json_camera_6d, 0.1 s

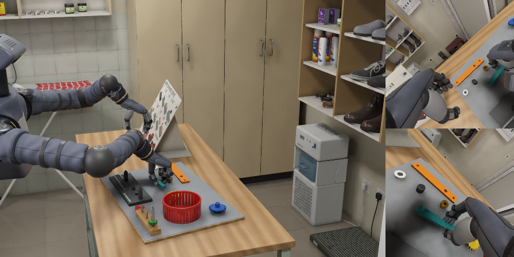R -124 202 1855, 1 95 32, 88 -15 44, 11, tips 15 34 124, 24 59 125, 7 61 125, -10 41 57, -21 41 52. L -219 7 1959, 1 95 32, -98 7 -18, 45, tips 15 -17 124, 21 -77 126, 4 -77 125, -12 -78 122, -27 -80 109. Base. Camera 828, -1 -95 -32
{"right": {"position": [-0.124, 0.202, 1.855], "rotation": [-0.466, -0.281, 0.839, 0.885, -0.155, 0.439], "gripper": 0.011, "thumb": [0.015, 0.034, 0.124], "index": [0.024, 0.059, 0.125], "middle": [0.007, 0.061, 0.125], "ring": [-0.010, 0.041, 0.057], "little": [-0.021, 0.041, 0.052]}, "left": {"position": [-0.219, 0.007, 1.959], "rotation": [0.189, 0.314, -0.930, -0.982, 0.070, -0.176], "gripper": 0.045, "thumb": [0.015, -0.017, 0.124], "index": [0.021, -0.077, 0.126], "middle": [0.004, -0.077, 0.125], "ring": [-0.012, -0.078, 0.122], "little": [-0.027, -0.080, 0.109]}, "base": [0.000, 0.000, 0.000]}

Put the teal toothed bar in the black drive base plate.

{"right": {"position": [-0.137, 0.175, 1.847], "rotation": [-0.467, -0.281, 0.839, 0.884, -0.156, 0.440], "gripper": 0.001, "thumb": [0.017, 0.052, 0.118], "index": [0.023, 0.050, 0.122], "middle": [0.006, 0.053, 0.121], "ring": [-0.011, 0.042, 0.057], "little": [-0.021, 0.041, 0.052]}, "left": {"position": [-0.219, 0.007, 1.959], "rotation": [0.189, 0.314, -0.930, -0.982, 0.071, -0.176], "gripper": 0.045, "thumb": [0.015, -0.016, 0.124], "index": [0.021, -0.077, 0.126], "middle": [0.004, -0.077, 0.125], "ring": [-0.012, -0.078, 0.122], "little": [-0.027, -0.080, 0.109]}, "base": [0.000, 0.000, -0.001]}
